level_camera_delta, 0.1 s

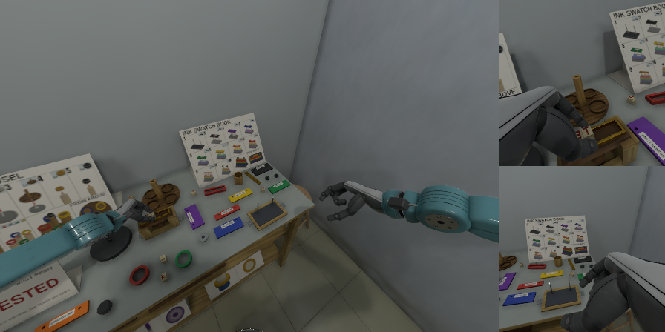R 227 404 291, -67 74 -2, -2 0 100, 34, tips 15 13 125, 15 80 125, 6 44 74. L -378 555 363, 41 86 29, 54 3 -84, 12, tips 15 -26 124, 15 -62 126, 7 -45 62. Base. Camera 653, 0 65 76, 100 0 0

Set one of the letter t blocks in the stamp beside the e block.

R500500500500500500501t500500500i500500500m500500500 L500500500500500500504t500504500i499496500m500500501 B500500500
